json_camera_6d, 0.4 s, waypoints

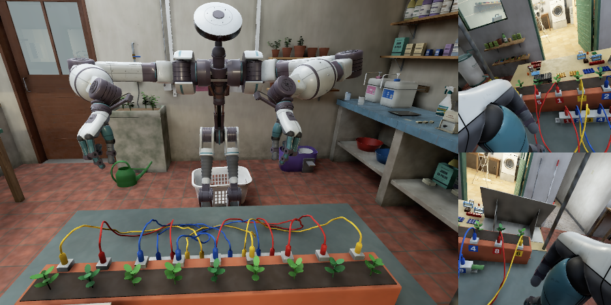R -416 29 784, 21 94 27, -34 33 -88, 8, tips 21 38 153, 24 79 155, 9 54 93. L 174 17 809, -23 94 25, -43 -33 84, 9, tips 22 -37 153, 24 -79 154, 8 -54 93. Base. Camera 602, 0 -92 -39
{"right": {"position": [-0.416, 0.029, 0.784], "rotation": [0.917, -0.094, -0.388, -0.339, 0.329, -0.881], "gripper": 0.008, "thumb": [0.021, 0.038, 0.153], "index": [0.024, 0.079, 0.155], "middle": [0.009, 0.054, 0.093]}, "left": {"position": [0.174, 0.017, 0.809], "rotation": [-0.871, -0.082, -0.485, -0.435, -0.333, 0.837], "gripper": 0.009, "thumb": [0.022, -0.037, 0.153], "index": [0.024, -0.079, 0.154], "middle": [0.008, -0.054, 0.093]}, "base": [0.000, 0.000, 0.000]}

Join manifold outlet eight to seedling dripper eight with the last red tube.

{"done": true}
